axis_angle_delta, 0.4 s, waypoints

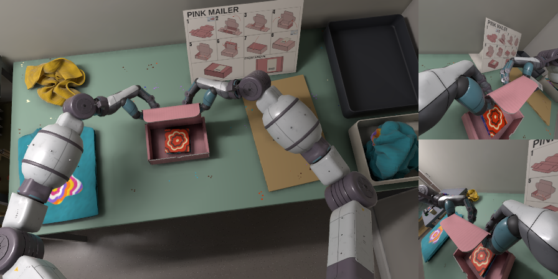R 780 46 928, -45 69 -57, 88 43 -18, 8, tips 22 40 152, 29 68 154, 6 67 153. L 781 166 928, -43 -71 -56, -90 39 19, 7, tips 23 -38 152, 30 -66 154, 6 -65 153. Base. Camera 297 35 2106, 30 -4 -95, -12 -99 0

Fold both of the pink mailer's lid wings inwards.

right position: 0.0 0.1 -0.1; rotation: -0.12 0.43 0.90 0.5; gripper: 0.6; thumb: 0.0 0.1 0.0; index: 0.0 -0.2 0.0; middle: 0.0 0.1 0.1
left position: -0.2 -0.1 -0.2; rotation: -0.26 0.38 -0.89 0.6; gripper: 1.1; thumb: -0.2 0.3 0.0; index: 0.0 0.0 0.1; middle: 0.0 -0.2 0.0
base: 0.0 0.0 0.0
